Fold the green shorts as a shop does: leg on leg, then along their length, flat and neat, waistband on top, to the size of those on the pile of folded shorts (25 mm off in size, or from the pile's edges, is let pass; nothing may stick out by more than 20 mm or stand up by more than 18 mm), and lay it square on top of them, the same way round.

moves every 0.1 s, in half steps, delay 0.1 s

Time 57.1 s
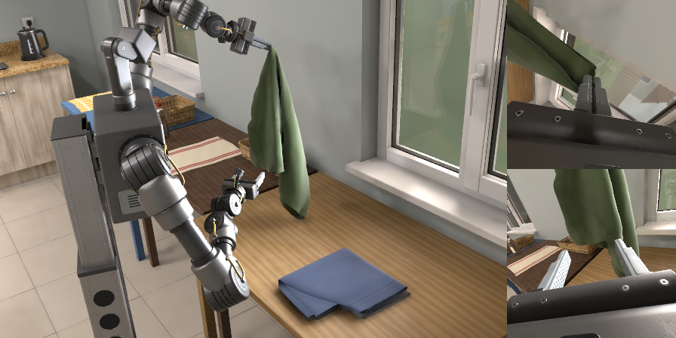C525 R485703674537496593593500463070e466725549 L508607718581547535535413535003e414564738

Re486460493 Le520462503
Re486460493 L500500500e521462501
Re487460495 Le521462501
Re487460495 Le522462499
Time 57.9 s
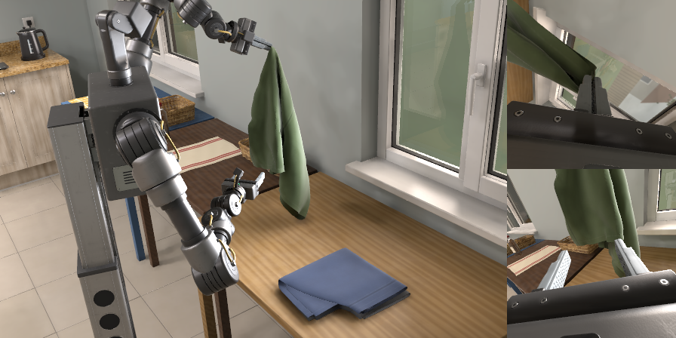C525 R485703674537496593593500463070e460708547 L508607718581547535535413535003e423547738

Re489460502 Le527464495
Re489460502 Le528466493
Re488460504 L499498497e529466491
R498498499e490464505 Le528470493
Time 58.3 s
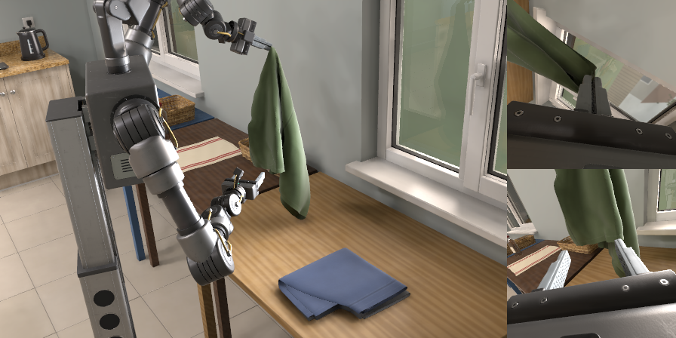C525 R485703674537496593593500463070e458702547 L508607718581547535535413535003e427542737

Re492470504 L498498499e524476494
Re494478504 Le517482495
R500498500e495482502 Le512484496
Re497488503 L500496500
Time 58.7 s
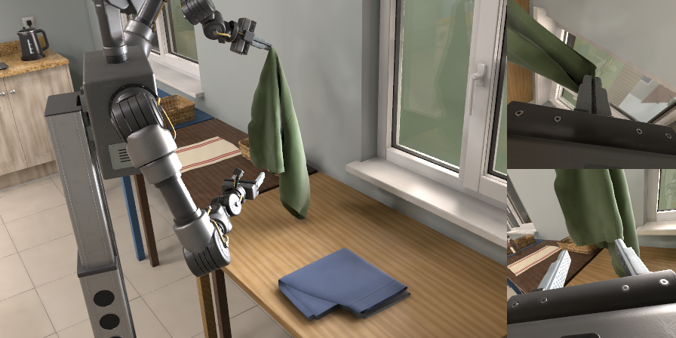C525 R485703674537496593593500463070e456695548 L508607718581547535536413535003e433537736

hold
hold
hold
hold
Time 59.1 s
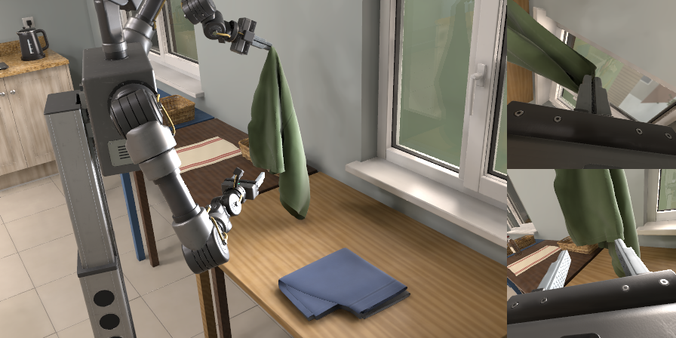C525 R485703674537496593593500463070e456694548 L508607718581547535536413535003e434536736

hold
hold
hold
hold
hold
L498498499
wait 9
L498498499496498501500e496494501
R498500499499502502500 L498496499493496502500e489490502
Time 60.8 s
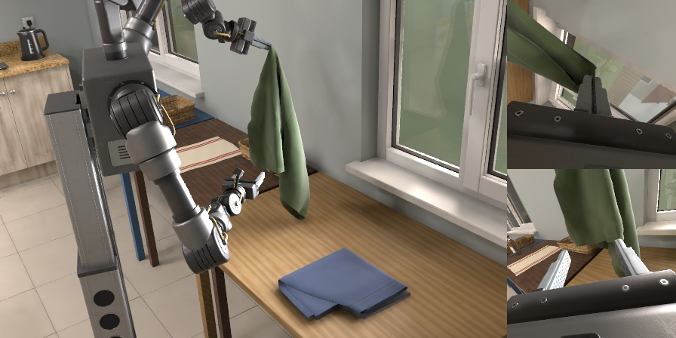C525 R485703674537496593593500463070e456694548 L508607718581547535536413535003e433536735

R497500501 L497496501488494504500
R497500501497502501500 L497496501483492506500
R499498502497504501500 L497494501476490508500
R497500501497504501500 L497494503473488509500
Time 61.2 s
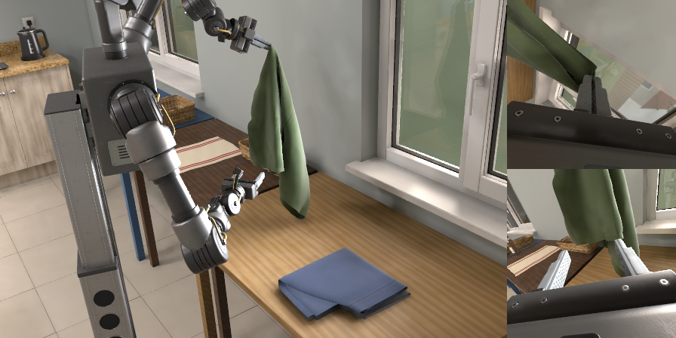C525 R485703674538497592592501462070e456694548 L508607718578552534537417542003e431535737

R497500503497504501500 L497494503469486510500e475504527
R497500501497504501500 L497494501468486512500
R497500501497506501500 L498494499465486513500
R498502499495506502500 L498494499465486513500
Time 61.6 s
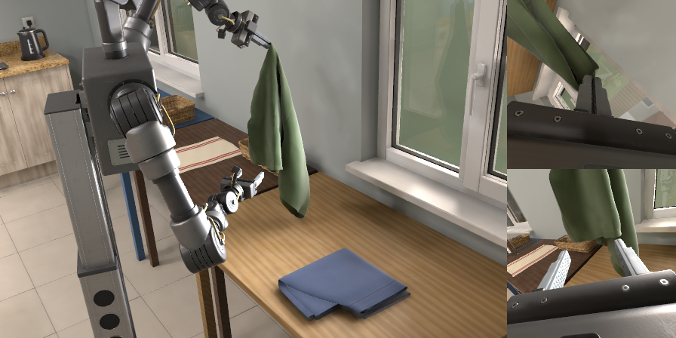C525 R485703675541500591591501459070e453695550 L507606718570565529537432563003e426537744

R497500501495506502500 L497494501465484513500
R499500502 L497494501467484514500
R497500503497504501500 L496496501467484514500
R499500502497506501500 L496496499467484514500
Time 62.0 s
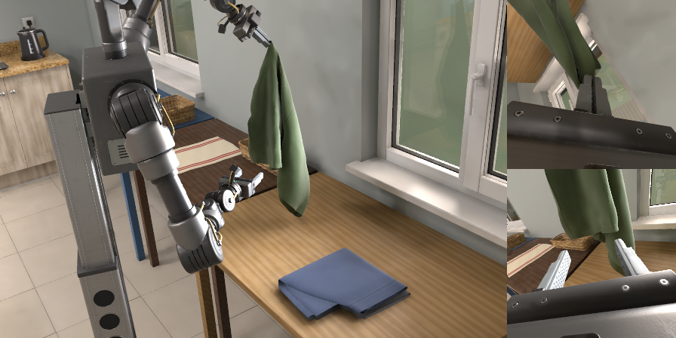C525 R484703675544502590590501456070e452695550 L507605719562576520536450579003e424539747

R497500501497506503500 L496496499467484514500e492510516
R497500501497504503500 L498494499468482512500
R497502501496504501500 L497494501474478512500
R497502501496506501500 L497494501478472513500
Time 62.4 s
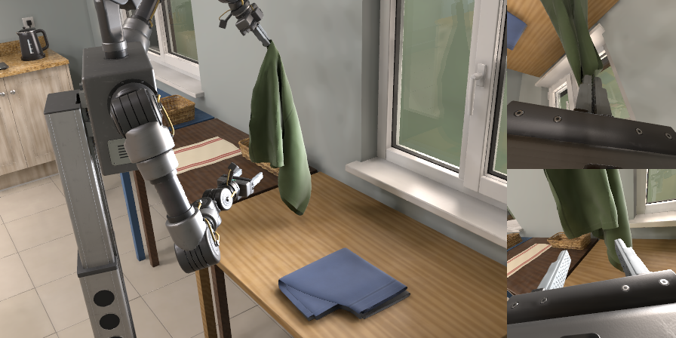C525 R484704676547505588588501453070e450696552 L507605719553584510530471591003e423541751

R497500501497506501500 L497494501481470517500
R498500499497506503500 L497494501481470517500
R498500499 L497496501481470517500e513488477
R497500501497504501500 L497496501484468515500
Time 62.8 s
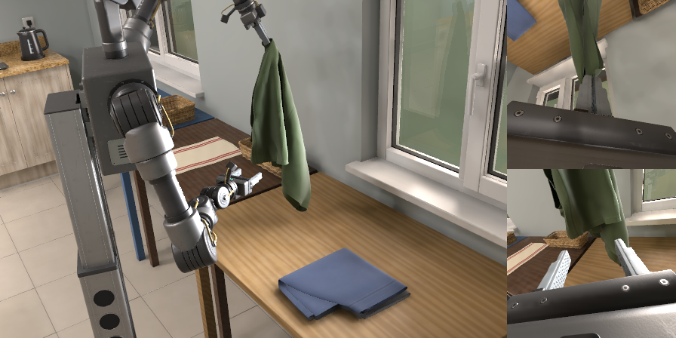C525 R484704676550508586586501449070e448697553 L506604719541591506511489599003e426540748

R497500501497504501500 L497494501484468515500
R497500501497506503500 L496494501482470515500
R497500501497506503500 L497496501482470515500
R497500503497506503500 L497496501482470515500
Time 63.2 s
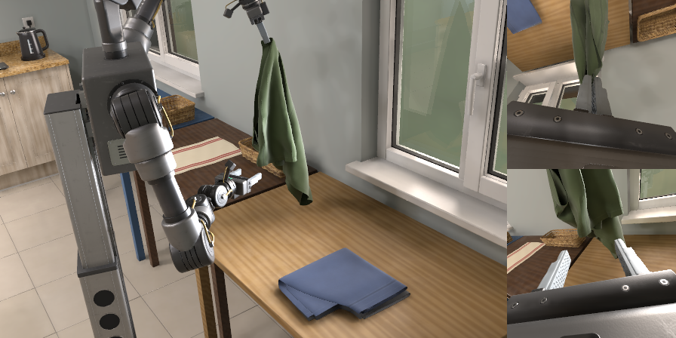C525 R483704676553510584585501447070e445698555 L506603720530595502491501600003e429540745

R497500503496504501500 L497496501484472515500
R497502501496504501500 L498496499484474513500
R498500499497504501500e504500508 L498496499487476512500e513498488
R498500499e512498507 L498496499490480511500e506492485
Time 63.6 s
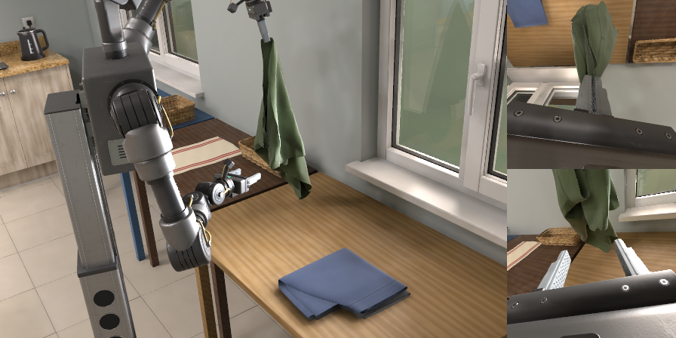C525 R483704677555513583583500445070e444698556 L505603720521598497474509596003e432540743

Re515498506 L498496499491484507500
R500500500498502499500 L500496500494490504500e499492491
R500500500 L500498500497494501500
hold
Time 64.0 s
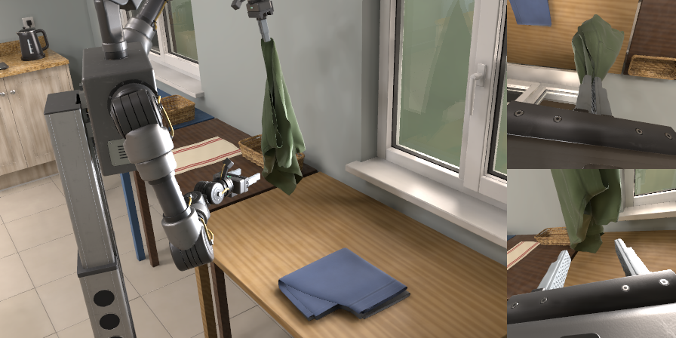C525 R483704677556514582582500443070e446698557 L505603720516598492463513592003e433539741

hold
hold
hold
hold
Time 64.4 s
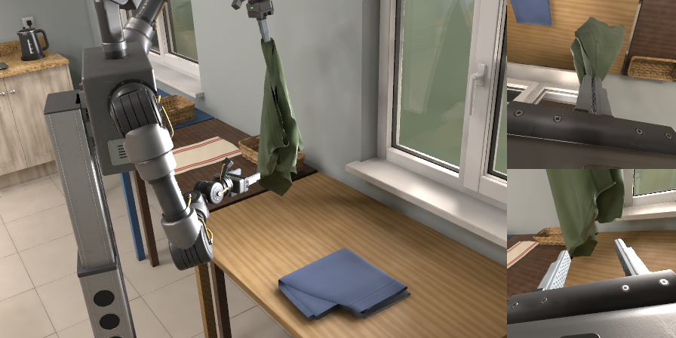C525 R483704677557514581582500443070e445698558 L505603720516598492462513592003e433539741

hold
hold
R498500499
hold
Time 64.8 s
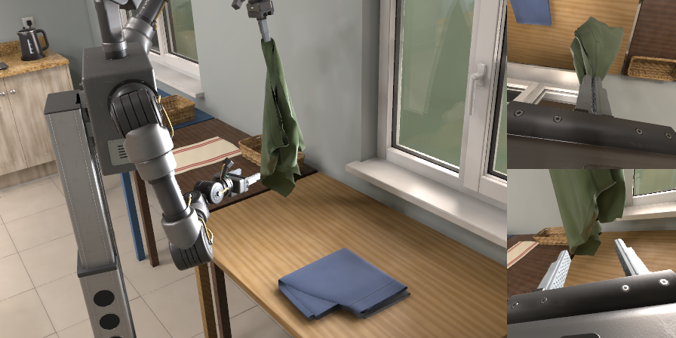C525 R483704677557514581582500443070e445698558 L505603720516598492462513592003e433539741

hold
hold
hold
hold
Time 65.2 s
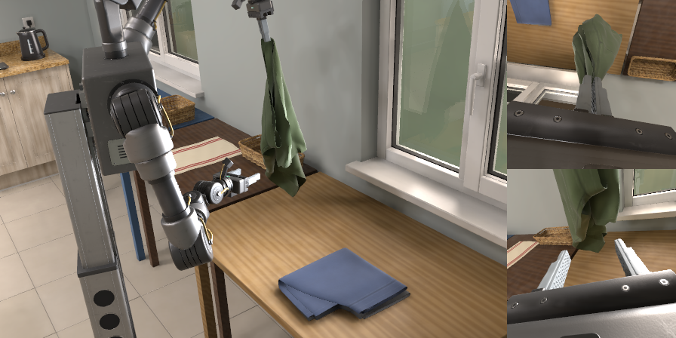C525 R483704677557514581582500443070e445698558 L505603720516598492462513592003e433539741

hold
hold
hold
hold
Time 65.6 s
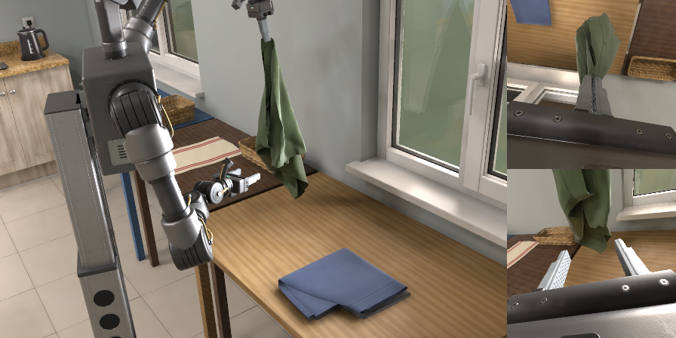C525 R483704677557514581582500443070e445698558 L505603720516598492462513592003e433539741

hold
hold
hold
hold
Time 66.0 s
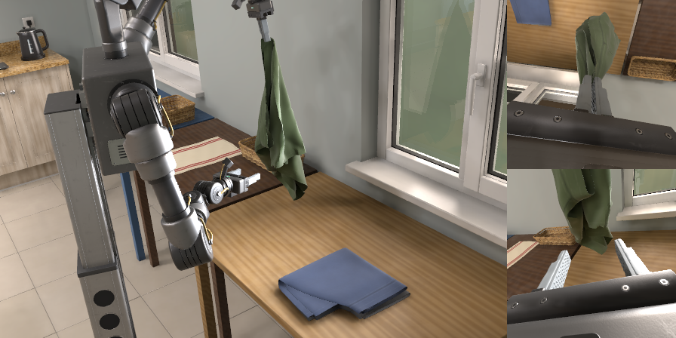C525 R483704677557514581582500443070e445698558 L505603720516598492462513592003e433539741

hold
hold
hold
hold
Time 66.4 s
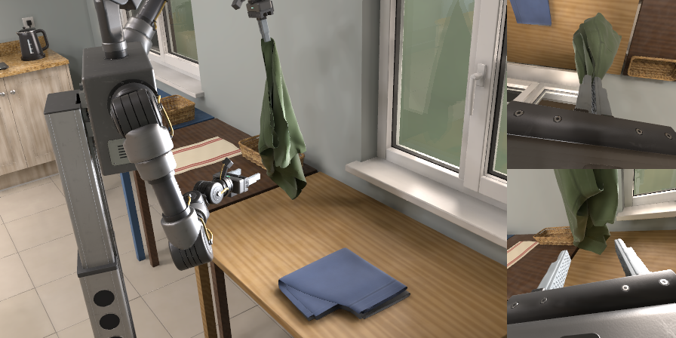C525 R483704677557514581582500443070e445698558 L505603720516598492462513592003e433539741

hold
hold
hold
hold
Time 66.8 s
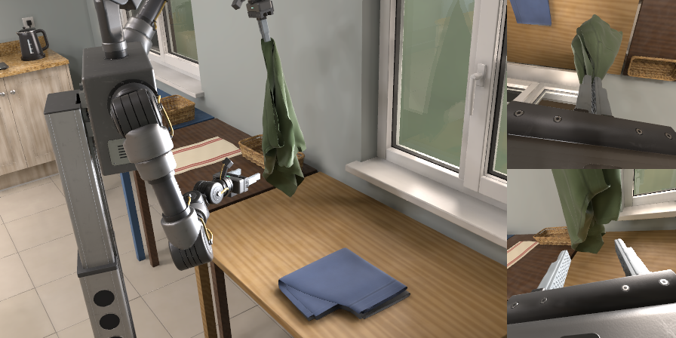C525 R483704677557514581582500443070e445698558 L505603720516598492462513592003e433539741

hold
hold
hold
hold
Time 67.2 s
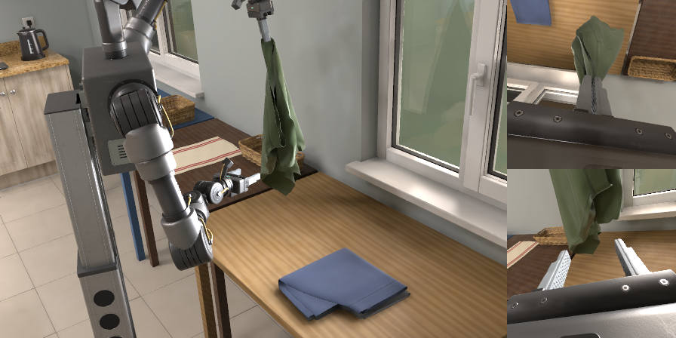C525 R483704677557514581582500443070e445698558 L505603720516598492462513592003e433539741

hold
hold
hold
hold
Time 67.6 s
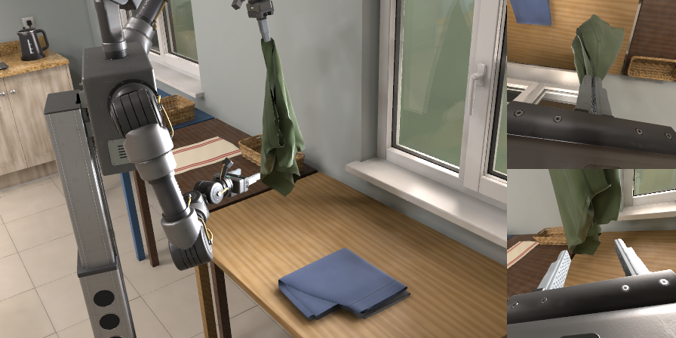C525 R483704677557514581582500443070e445698558 L505603720516598492462513592003e433539741

hold
hold
hold
hold
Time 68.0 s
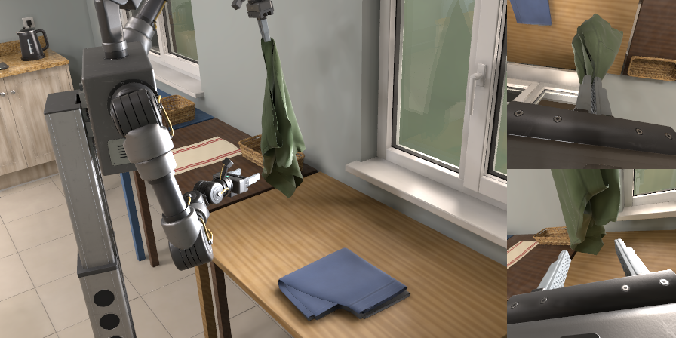C525 R483704677557514581582500443070e445698558 L505603720516598492462513592003e433539741

hold
hold
hold
hold
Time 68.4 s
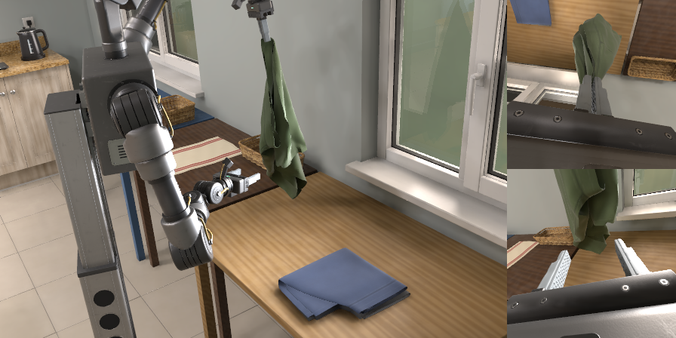C525 R483704677557514581582500443070e445698558 L505603720516598492462513592003e433539741

hold
hold
hold
hold
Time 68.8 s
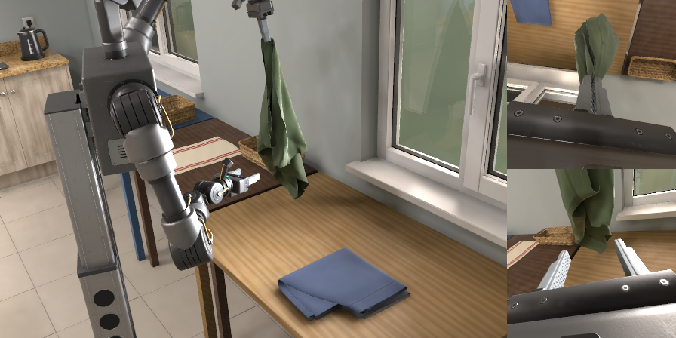C525 R483704677557514581582500443070e445698558 L505603720516598492462513592003e433539741

hold
hold
hold
hold
